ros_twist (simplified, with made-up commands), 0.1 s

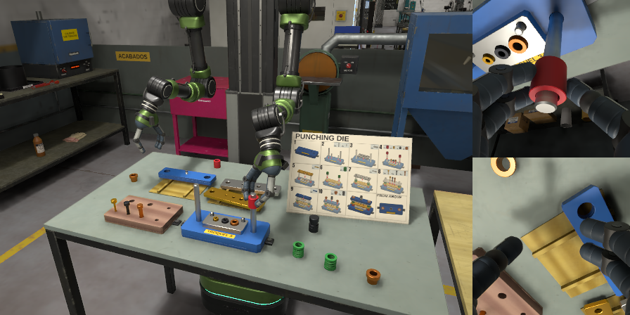R 393 -278 1031, -1 0 -100, -86 50 1, 49, tips 0 -34 146, 12 32 147, -12 32 147. L 655 217 1024, 29 -28 -91, 62 78 -5, 22, tips 0 19 145, 12 -21 146, -12 -19 146. Base. Camera 1504 453 1540, -87 -29 -40, -31 95 -2

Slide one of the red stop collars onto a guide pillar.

right_twist: {linear: {x: 0.000, y: 0.000, z: 0.000}, angular: {x: 0.00, y: 0.00, z: 0.00}}
right_gripper: {position: 0.049}
right_thumb: {thumb_x: 0.000, thumb_y: 0.000, thumb_z: 0.000}
right_index: {index_x: 0.000, index_y: 0.000, index_z: 0.000}
right_middle: {middle_x: 0.000, middle_y: 0.000, middle_z: 0.000}
left_twist: {linear: {x: -0.001, y: 0.000, z: -0.157}, angular: {x: 0.00, y: 0.00, z: 0.00}}
left_gripper: {position: 0.007}
left_thumb: {thumb_x: 0.000, thumb_y: 0.000, thumb_z: 0.000}
left_index: {index_x: 0.000, index_y: 0.000, index_z: 0.000}
left_middle: {middle_x: 0.000, middle_y: 0.000, middle_z: 0.000}
cmd_vel: {linear: {x: 0.000, y: 0.000}, angular: {z: 0.00}}
